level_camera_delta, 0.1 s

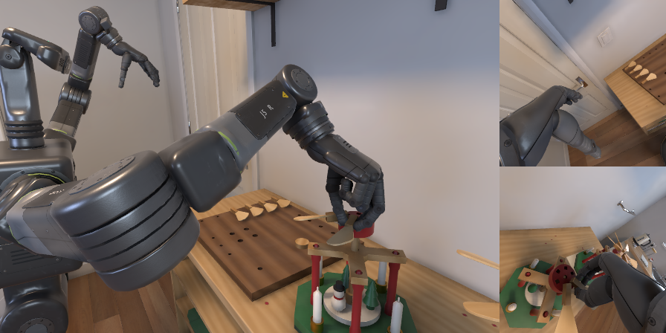R 154 213 426, -2 100 -7, 88 -2 -48, 10, tips 15 33 124, 24 59 125, 7 57 126, -10 43 56, -22 42 51. L -377 -16 1043, 0 100 0, -86 0 -52, 96, tips 15 12 123, 21 -106 124, 4 -106 125, -13 -107 122, -28 -104 102. Base. Camera 437, -1 27 96, 100 4 0

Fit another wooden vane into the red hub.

R500500500500501500502t500499500i500502500m500502500r500499500l500500500 L500500500500500500500 B500500500
